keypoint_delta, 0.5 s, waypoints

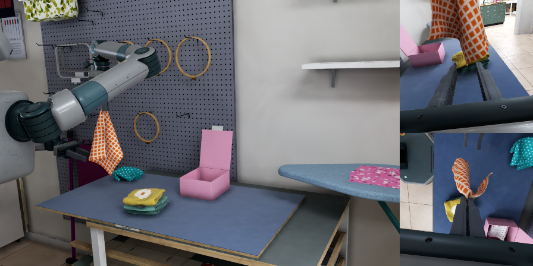R -425 215 1723, -1 100 0, 51 1 86, 2. L -547 455 1796, 84 21 -50, -51 0 -86, 40. Base. Camera 657, -1 20 98, 100 4 0

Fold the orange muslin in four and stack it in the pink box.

R500500500502500504497500496 L500500500 B500500500
